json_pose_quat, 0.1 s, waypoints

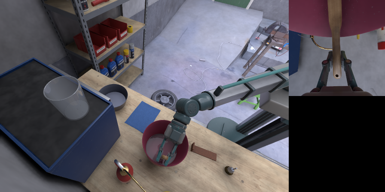R 537 837 1061, -4 86 -52, -100 -8 -5, 20. Base. Camera 561 993 1628, 28 -54 -80, -85 -52 5
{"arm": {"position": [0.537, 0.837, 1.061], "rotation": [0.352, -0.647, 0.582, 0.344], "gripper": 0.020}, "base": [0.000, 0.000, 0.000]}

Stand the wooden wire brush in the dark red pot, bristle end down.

{"arm": {"rotation": [0.350, -0.649, 0.583, 0.341], "gripper": 0.048}, "base": [0.001, 0.000, 0.000]}
